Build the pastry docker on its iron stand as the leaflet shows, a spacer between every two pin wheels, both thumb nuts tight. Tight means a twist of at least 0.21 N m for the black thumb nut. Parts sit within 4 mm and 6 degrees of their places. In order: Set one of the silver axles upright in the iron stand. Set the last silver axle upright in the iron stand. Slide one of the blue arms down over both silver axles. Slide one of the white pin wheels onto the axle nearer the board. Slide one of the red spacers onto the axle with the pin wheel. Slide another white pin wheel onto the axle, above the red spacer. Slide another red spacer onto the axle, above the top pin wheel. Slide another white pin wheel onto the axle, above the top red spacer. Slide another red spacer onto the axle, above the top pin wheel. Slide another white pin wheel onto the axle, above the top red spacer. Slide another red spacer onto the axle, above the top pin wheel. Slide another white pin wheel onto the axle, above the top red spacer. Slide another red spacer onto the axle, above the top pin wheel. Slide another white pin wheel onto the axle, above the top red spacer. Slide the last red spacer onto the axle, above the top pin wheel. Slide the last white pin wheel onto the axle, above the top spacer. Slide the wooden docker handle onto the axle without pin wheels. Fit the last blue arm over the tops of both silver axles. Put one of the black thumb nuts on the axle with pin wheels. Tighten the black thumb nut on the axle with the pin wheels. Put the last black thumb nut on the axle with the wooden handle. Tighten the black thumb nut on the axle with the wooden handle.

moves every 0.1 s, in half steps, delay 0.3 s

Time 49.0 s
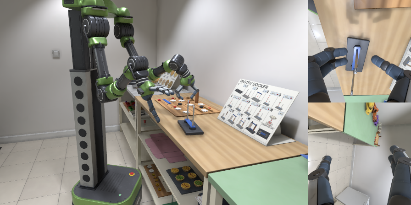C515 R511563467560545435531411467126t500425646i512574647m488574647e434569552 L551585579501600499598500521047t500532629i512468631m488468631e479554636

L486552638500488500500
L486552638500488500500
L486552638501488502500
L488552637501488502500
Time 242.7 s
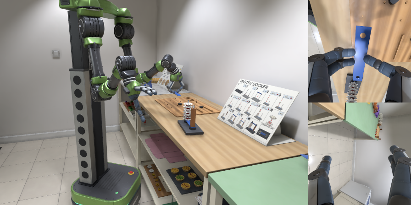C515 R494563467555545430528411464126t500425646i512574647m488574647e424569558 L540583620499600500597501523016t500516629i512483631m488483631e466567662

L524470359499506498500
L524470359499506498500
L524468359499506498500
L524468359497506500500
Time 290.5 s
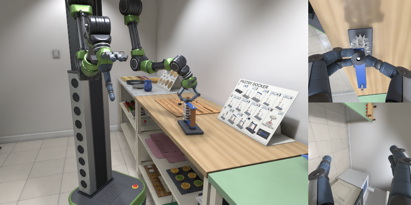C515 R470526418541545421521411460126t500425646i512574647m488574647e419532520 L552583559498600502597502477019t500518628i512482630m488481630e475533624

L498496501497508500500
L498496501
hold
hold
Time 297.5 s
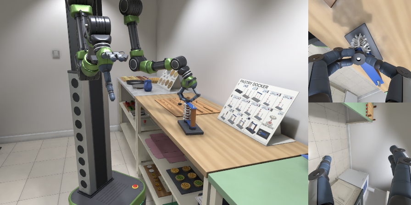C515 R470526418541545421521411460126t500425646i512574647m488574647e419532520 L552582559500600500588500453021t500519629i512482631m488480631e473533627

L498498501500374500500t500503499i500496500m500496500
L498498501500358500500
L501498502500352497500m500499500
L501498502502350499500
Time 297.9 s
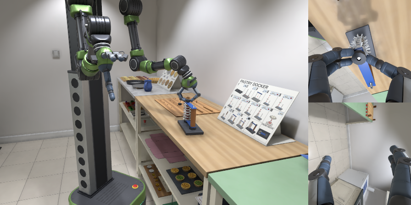C515 R470526418541545421521411460126t500425646i512574647m488574647e419532520 L552582560499600500599501489026t500522629i512480631m488478631e475533624

L501498502502350499500
L501498502502358499500
L500498503503396500500
L501498504503440500500
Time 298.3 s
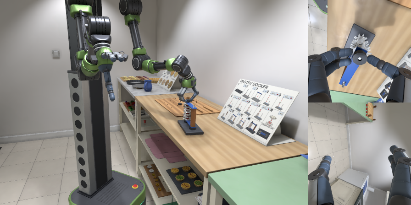C515 R470526418541545421521411460126t500425646i512574647m488574647e419532520 L552582559500600499570501572029t500523629i512478631m488476631e482529614

hold
hold
Li500499500
hold
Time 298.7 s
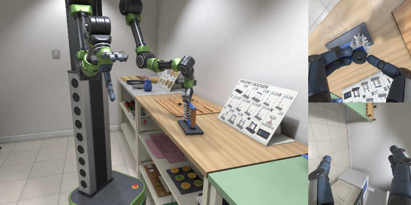C515 R470526418541545421521411460126t500425646i512574647m488574647e419532520 L552582559500600500540500592029t500523629i512478631m488476631e487526608

L498498501500524500500t500495500i500506499m500506499
L498498501500570500500i500506499
L497500502500612500500t500495500i500506499
L498498504500638500500t500499500i500501500m500501500
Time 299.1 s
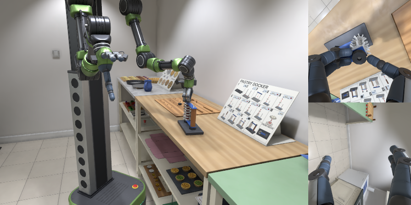C515 R470526418541545421521411460126t500425646i512574647m488574647e419532520 L552582559500600500542500591027t500522629i512478631m488478631e487526608

L498498504499648498500t500496498i500502499m500502499
L498498504499652498500t500493496i500505497m500504498
L501500504499654498500t500491495i500507497m500506497
L501498504498654497500t500492496
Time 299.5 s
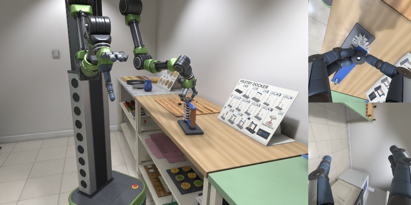C515 R470526418541545421521411460126t500425646i512574647m488574647e419532520 L552582559499600500588501547022t500520630i512481631m488480631e480530616

L502498503496628495500i500507497m500506497
L501496502496584495500
hold
hold
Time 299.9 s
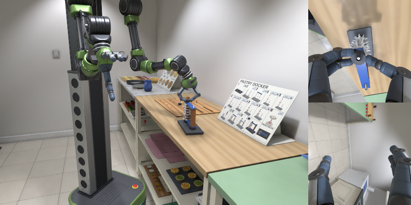C515 R470526418541545421521411460126t500425646i512574647m488574647e419532520 L552583560499600501592501462021t500519628i512482631m488481630e474533625

hold
hold
L500498503498494501500t500494497i500505498m500505498
L500498503498484501500t500498499i500502499m500502499
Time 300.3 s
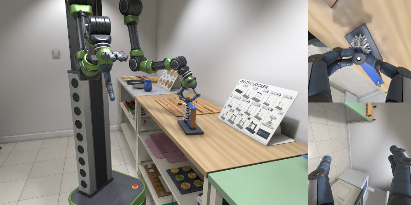C515 R470526418541545421521411460126t500425646i512574647m488574647e419532520 L552582559500600501588500452021t500519629i512482631m488481630e473533627

L500498503498446501500t500501500i500499500m500499500
L498498501500406500500t500502500i500498500m500498500
L498498501500374500500t500503500i500497500m500497500
L498498501502358499500
L500498500500352497500m500499500
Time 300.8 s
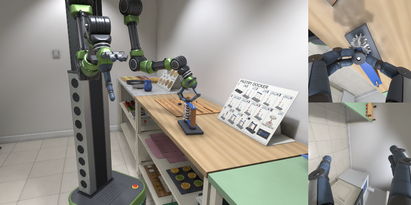C515 R470526418541545421521411460126t500425646i512574647m488574647e419532520 L552582560499600500596501472024t500521629i512481631m488479630e474533625

L501498502500350497500
L501498502502350499500
L501498502502358499500
L500496503503396500500
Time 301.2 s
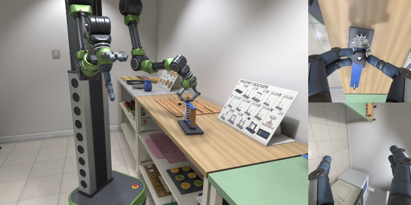C515 R470526418541545421521411460126t500425646i512574647m488574647e419532520 L552583559499600499592501538028t500523629i512479631m488477630e480531617

L500496503503440500500
hold
L498498504
hold
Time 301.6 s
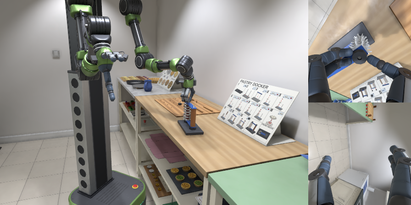C515 R470526418541545421521411460126t500425646i512574647m488574647e419532520 L552582559501600499543500590028t500523629i512478631m488477630e487526609

hold
L500500503500546500500t500495500i500505500m500505500
L500500503500592500500
L500500503500632500500t500501500i500505500m500505500
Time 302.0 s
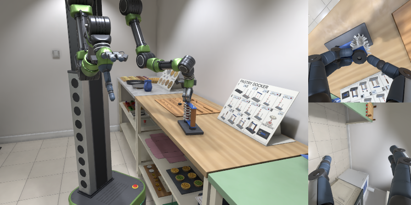C515 R470526418541545421521411460126t500425646i512574647m488574647e419532520 L552582559500600500540500592028t500523629i512478631m488477630e487526608

L498498504500646500500t500499499i500501499m500501499
L498498504499652498500t500495497i500503498m500502498
L498498504499654498500t500490496i500504497m500503498
L501498504498654497500t500491496i500505497m500505498
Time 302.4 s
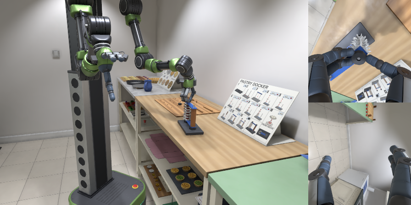C515 R470526418541545421521411460126t500425646i512574647m488574647e419532520 L552582559499600500577501564023t500522629i512482631m488481631e481530615

L501498502498646497500i500506497
L504496502496606495500m500506498
hold
L501496502
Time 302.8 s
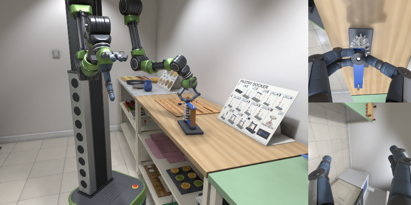C515 R470526418541545421521411460126t500425646i512574647m488574647e419532520 L552583559498600501599502486021t500519628i512482630m488481630e475533624

hold
hold
hold
L498498501499496498500t500496499i500503499m500503499
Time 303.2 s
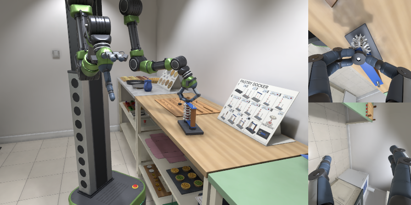C515 R470526418541545421521411460126t500425646i512574647m488574647e419532520 L552583559500600501588500453021t500520628i512482630m488481630e474533626

L498498501500486500500t500500499i500501500m500501500
L497498502500448500500t500501500i500498500m500499500
L497500502500406500500t500503500i500497500m500497500
L498500501500374500500
L500500500500358500500
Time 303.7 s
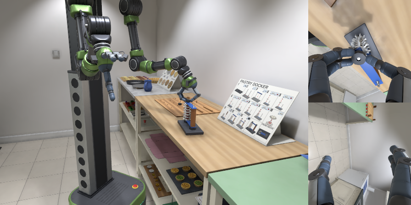C515 R470526418541545421521411460126t500425646i512574647m488574647e419532520 L552582559500600500590500456023t500521629i512482631m488480630e474533626

L503498500500352497500
L501496502500350497500
L501496502502350499500
L500496503502358499500
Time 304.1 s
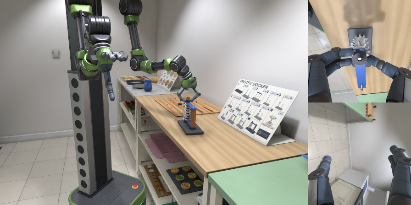C515 R470526418541545421521411460126t500425646i512574647m488574647e419532520 L552583559499600499596501529028t500523629i512479631m488478630e478531619

L501496504503396500500
L499498506503440500500
hold
L498498504
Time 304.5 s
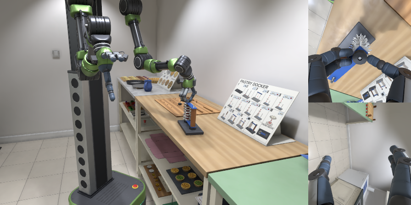C515 R470526418541545421521411460126t500425646i512574647m488574647e419532520 L552583559501600499555501583028t500523629i512479631m488478630e486527610

hold
hold
L498500501500546500500t500495500i500505500m500505500
L498500501500592500500
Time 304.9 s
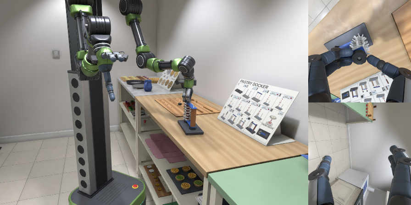C515 R470526418541545421521411460126t500425646i512574647m488574647e419532520 L552582559500600500540500592028t500523629i512479631m488478630e487526608

L498500501500632500500i500505500m500505500
L498498504500646500500t500499499i500501499m500500499
L499498506499652498500t500496498i500503498m500502499
L499500506499654498500t500492496i500506497m500504498
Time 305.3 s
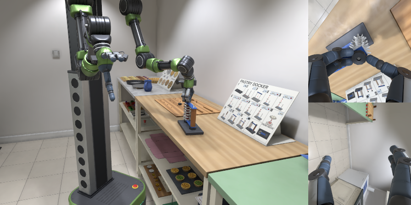C515 R470526418541545421521411460126t500425646i512574647m488574647e419532520 L552583559500600500563500578022t500521630i512481631m488481631e483529612

L501498504498654497500t500491496i500507497m500506498
L501498502498646497500m500506497
L503496500496606495500i500508497
L503496500496562495500
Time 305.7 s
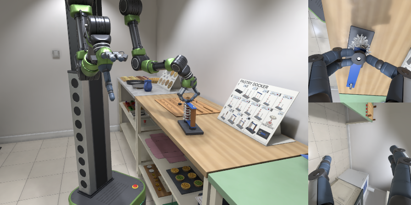C515 R470526418541545421521411460126t500425646i512574647m488574647e419532520 L552583559498600501600502497021t500519629i512481631m488481630e476532622

hold
Lt500495498i500506498m500504499
hold
Lm500504498
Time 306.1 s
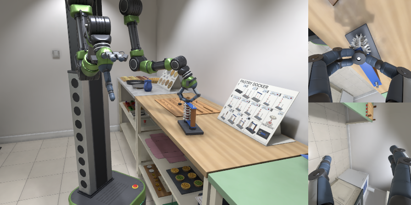C515 R470526418541545421521411460126t500425646i512574647m488574647e419532520 L552583559500600501588500453021t500519629i512481631m488481630e473533626

hold
L500498503500498500500t500497499i500503499m500502499
L498498504500492500500t500499500i500500501m500500501
L497500502500466500500t500501500i500498500m500498500
L497500502498426501500t500503500i500497500m500497500
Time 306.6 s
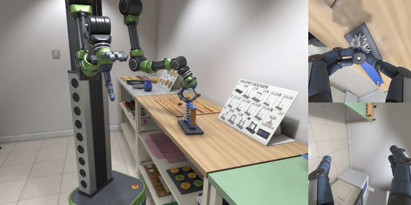C515 R470526418541545421521411460126t500425646i512574647m488574647e419532520 L552582559500600500588500452022t500520629i512481631m488481631e473533627

L497500502500388500500t500503499i500497499m500497499
L500500503500364500500m500498500
L501498502502354499500
L503498500500352497500
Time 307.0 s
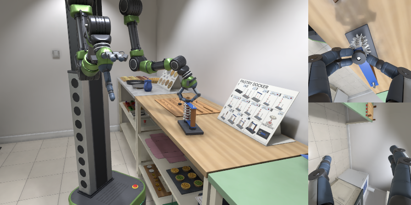C515 R470526418541545421521411460126t500425646i512574647m488574647e419532520 L552583560499600500599501489028t500523629i512478631m488478631e474533625

L502496499502350499500
L501496502502350499500
L500496503503374500500i500499500
L501496504503418500500
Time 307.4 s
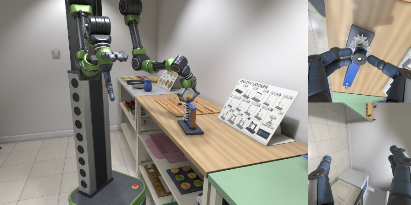C515 R470526418541545421521411460126t500425646i512574647m488574647e419532520 L552583559500600499577501564029t500524629i512477631m488478631e481530615

hold
hold
Li500501500
hold
